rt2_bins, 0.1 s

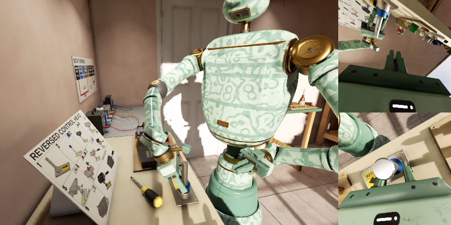R 415 34 41, -37 32 -88, 66 75 0, 38. L 272 152 105, 99 -17 0, 17 97 -19, 7. Base. Camera 764 396 455, -60 -75 -28, -78 62 -1

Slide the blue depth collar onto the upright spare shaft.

0 128 128 128 128 128 128 190 128 128 128 128 128 128 255 128 128 128
